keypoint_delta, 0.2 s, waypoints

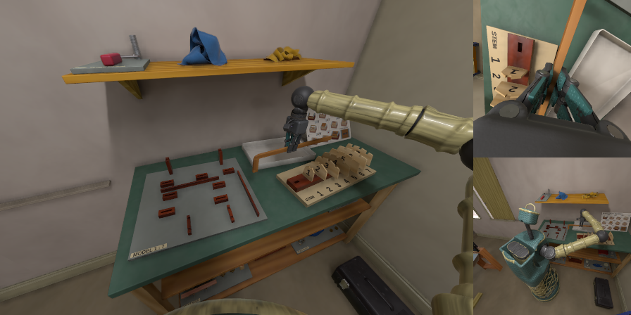R 259 401 641, -1 100 0, -40 0 92, 9. Base. Head 1 36. Camera 1485, 0 58 81, 100 0 0

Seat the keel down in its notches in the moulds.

R554498496497499508504499491 B500500500 E500500
